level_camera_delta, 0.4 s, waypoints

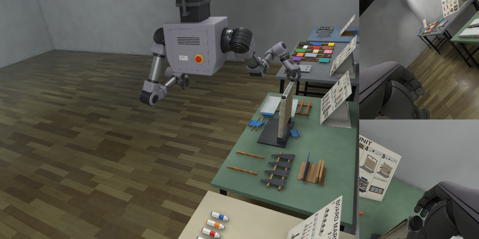R 685 754 1765, -1 100 0, 66 1 -75, 36, tips 15 21 124, 23 72 125, 5 72 125, -11 40 65, -27 38 59. L -43 800 1913, 4 96 27, -58 24 -78, 25, tips 15 -27 124, 22 -67 125, 5 -66 125, -11 -40 66, -27 -38 59. Base. Camera 1095, -5 49 87, 99 10 0

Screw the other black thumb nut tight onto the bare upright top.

R499502499501409500499t500500500i500500500m500499499r500500500l500500500 L500500499500500500501t500500500i500499500m500500500r500500500l500500500 B500500500
